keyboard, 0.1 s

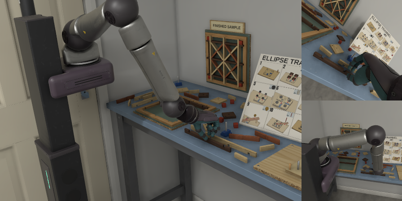R 164 592 1177, 22 96 16, 78 -27 57, 12, tips 15 33 124, 24 60 126, 6 60 125, -10 40 66, -21 39 60. Base. Camera 1508, -3 35 94, 100 8 0

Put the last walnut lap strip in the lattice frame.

> d1 f4 x9 index 0 -1 0
